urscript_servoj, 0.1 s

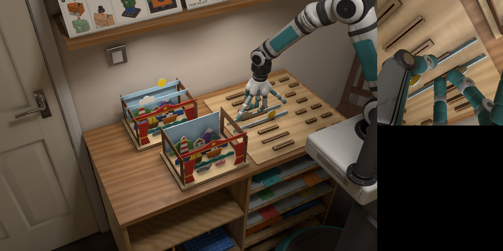R joints -23 25 115 1 40 22, 499 185 174, 0 1 -100, 100 0 0, 20, tips 0 -19 147, 112 -37 129, 11 14 146, -11 15 147, -113 -37 129. Torso joints 743. Base. Camera -556 977 1213, 69 -31 -66, -44 -90 -3
servoj([-0.3939, 0.4413, 2.0073, 0.0117, 0.6916, 0.3842])
rq_move(222)
set_thumb([0.000, -0.019, 0.147])
set_index([0.112, -0.037, 0.129])
set_middle([0.011, 0.014, 0.146])
set_ring([-0.011, 0.015, 0.147])
set_little([-0.113, -0.037, 0.129])
set_torso([0.743])
set_base([0.000, 0.000, 0.0000])

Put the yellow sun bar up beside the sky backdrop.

servoj([-0.2862, 0.5210, 1.9891, 0.0004, 0.6281, 0.2854])
set_middle([0.010, 0.015, 0.146])
